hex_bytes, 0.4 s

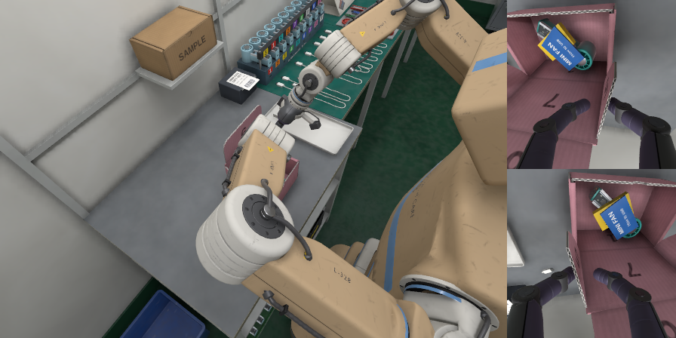R 11 654 589, -45 89 7, -51 -19 -84, 20, tips 0 -26 146, 0 10 147. L -82 654 449, -24 89 39, -57 20 -80, 19, tips 0 27 147, 0 -9 147. Base. Camera 1644, -6 81 58, 100 7 0

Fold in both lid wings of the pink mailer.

82881D8067C08147C1EEC80082F7E68007B37DC8257F380282F810845FFF8007607C38008CA783800800800
